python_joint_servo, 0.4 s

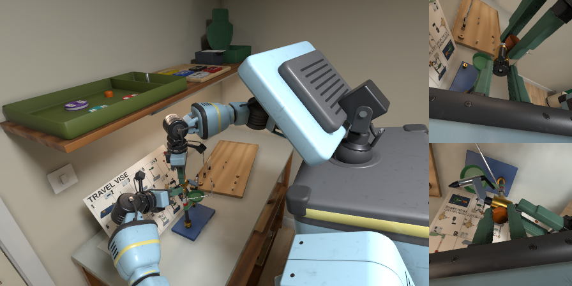R joints 118 6 -100 63 -73 90 -155, 544 -19 266, 0 0 -100, -52 85 0, 22. L joints 70 22 -44 74 -67 72 -43, 544 20 237, -10 -94 -33, -94 -1 34, 24. Torso joints 494. Base. Camera 86 508 782, 45 -75 -48, -87 -49 -4
right.servo_j([2.064, 0.099, -1.746, 1.098, -1.271, 1.567, -2.713])
right.gripper.move(0.022)
left.servo_j([1.228, 0.385, -0.775, 1.284, -1.173, 1.262, -0.747])
left.gripper.move(0.024)
torso.move(0.494)
base.move(0.000, 0.000, 0.000)

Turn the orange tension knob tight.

right.servo_j([2.050, 0.099, -1.751, 1.103, -1.279, 1.555, -2.709])
right.gripper.move(0.000)
left.servo_j([1.226, 0.384, -0.773, 1.281, -1.168, 1.262, -0.751])
left.gripper.move(0.000)
